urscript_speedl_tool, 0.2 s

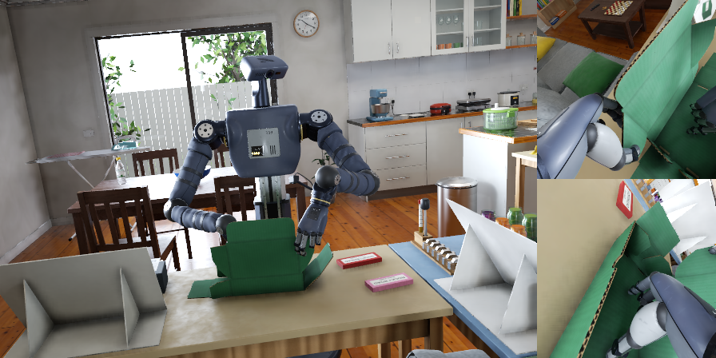R -79 646 1374, -1 97 -26, 99 -2 -11, 65, tips 11 -9 124, 13 97 126, 7 45 63, -10 43 56, -22 42 51. L 66 498 1276, -12 94 31, 47 -23 85, 35, tips 15 -22 124, 24 -72 125, 6 -72 125, -10 -40 66, -22 -39 59. Base. Camera 659, -2 21 98, 100 9 0

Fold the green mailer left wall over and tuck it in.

speedl(in_tool([0.000, 0.000, 0.000, 0.00, 0.00, 0.00]), a=5) # right
rq_move(123) # right
set_thumb([0.000, 0.000, 0.000]) # right
set_index([0.000, 0.000, 0.000]) # right
set_middle([0.000, 0.000, 0.000]) # right
set_ring([0.000, 0.000, 0.000]) # right
set_little([0.000, 0.000, 0.000]) # right
speedl(in_tool([-0.014, 0.000, -0.002, -0.08, 0.00, 0.69]), a=5) # left
rq_move(159) # left
set_thumb([0.000, 0.000, 0.000]) # left
set_index([0.000, 0.000, 0.000]) # left
set_middle([0.000, 0.000, 0.000]) # left
set_ring([0.000, 0.000, 0.000]) # left
set_little([0.000, 0.000, 0.000]) # left
set_base([0.000, 0.000, 0.00])
